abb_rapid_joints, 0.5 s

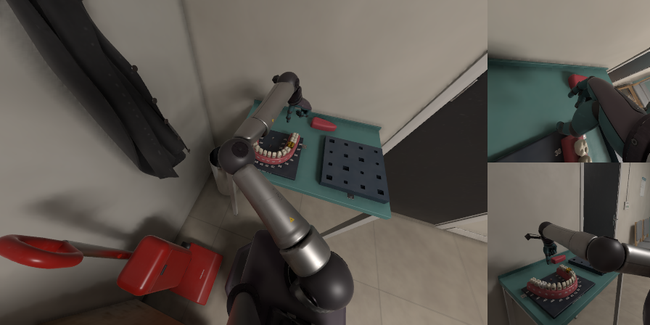R joints -57 72 -87 67 52 64 36, 675 156 882, -2 0 -100, 74 -68 -2, 38, tips 15 11 124, 15 84 126, 6 44 74, -10 40 66, -21 39 59. Torso joints 543. Base. Camera 9 180 1416, 52 19 -83, 34 -94 0
MoveAbsJ [-57.4,72.2,-87.2,67.4,51.8,64.2,36.2], vmax, fine, tool0;
g_MoveTo 37.9;
Set_thumb [14.8,10.7,124.5];
Set_index [14.9,83.7,125.8];
Set_middle [6.1,43.6,74.2];
Set_ring [-9.8,40.5,65.8];
Set_little [-21.3,39.1,59.5];
Set_torso [543.4];
Set_base [0.0,0.0,0.0];

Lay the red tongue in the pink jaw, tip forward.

MoveAbsJ [-34.5,62.3,-66.6,67.2,66.8,46.5,-18.9], vmax, fine, tool0;
g_MoveTo 47.6;
Set_thumb [14.7,3.6,124.5];
Set_index [14.8,89.4,125.8];
Set_middle [6.1,43.6,74.3];
Set_ring [-9.8,40.5,65.9];
Set_little [-20.7,38.6,59.8];
